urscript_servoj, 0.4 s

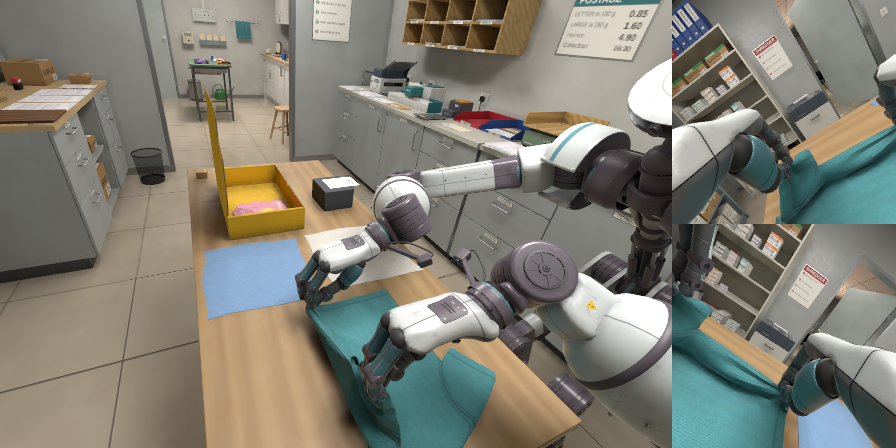R joints 99 39 -60 105 20 -72 59, 909 -119 56, 42 0 -91, 91 0 42, 0, tips 19 61 148, 26 70 154, 5 69 153. L joints 106 38 -63 106 25 -77 60, 899 104 112, 42 1 -91, -91 -1 -42, 0, tips 22 -54 151, 31 -69 155, 6 -64 152. Torso joints 286. Base. Camera 1089 315 525, -37 -77 -52, -92 39 7
servoj([1.7355, 0.6749, -1.0559, 1.8298, 0.3557, -1.2491, 1.0358]) # right
rq_move(255) # right
set_thumb([0.019, 0.061, 0.148]) # right
set_index([0.026, 0.070, 0.154]) # right
set_middle([0.005, 0.069, 0.153]) # right
servoj([1.8516, 0.6640, -1.0928, 1.8549, 0.4330, -1.3428, 1.0547]) # left
rq_move(255) # left
set_thumb([0.022, -0.054, 0.151]) # left
set_index([0.031, -0.069, 0.155]) # left
set_middle([0.006, -0.064, 0.152]) # left
set_torso([0.286])
set_base([0.000, 0.000, 0.0000])

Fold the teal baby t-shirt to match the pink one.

servoj([1.7291, 0.6556, -1.0565, 1.7776, 0.3403, -1.2098, 1.0271]) # right
set_thumb([0.026, 0.083, 0.137]) # right
set_index([0.029, 0.047, 0.144]) # right
set_middle([0.007, 0.059, 0.148]) # right
servoj([1.8485, 0.6331, -1.0916, 1.7685, 0.4192, -1.2852, 1.0286]) # left
set_thumb([0.026, -0.084, 0.136]) # left
set_index([0.029, -0.043, 0.143]) # left
set_middle([0.007, -0.057, 0.148]) # left
set_torso([0.287])
set_base([0.000, 0.000, -0.0001])
